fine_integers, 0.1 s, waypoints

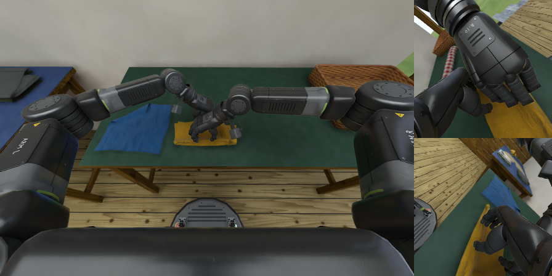R 387 10 852, 0 0 -100, -1 100 0, 46, tips 15 16 125, 21 77 125, 4 77 125, -12 78 121, -27 80 109. L 476 7 851, 0 0 -100, -1 100 0, 47, tips 15 -15 125, 21 -77 125, 4 -78 125, -12 -78 121, -27 -80 109. Base. Head 0 54. Camera 99 0 1332, 52 0 -85, 0 -100 0
38735,1048,85217,160,-31388,-59,4639,1485,1597,12465,2060,7739,12514,405,7732,12516,-1242,7780,12136,-2715,7979,10901,47613,721,85133,-122,31405,49,4707,1477,-1522,12468,2071,-7699,12508,401,-7758,12500,-1237,-7774,12130,-2740,-8010,10899,0,0,0,-11,9494

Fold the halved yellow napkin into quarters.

39547,479,82041,-127,-31416,-95,4745,1529,1553,12442,2046,7753,12464,440,7732,12504,-1236,7764,12123,-2706,7985,10898,48443,108,82046,-402,31427,-108,4702,1476,-1490,12479,2074,-7695,12511,406,-7785,12498,-1234,-7779,12126,-2775,-8032,10919,15,-78,-1,17,9372
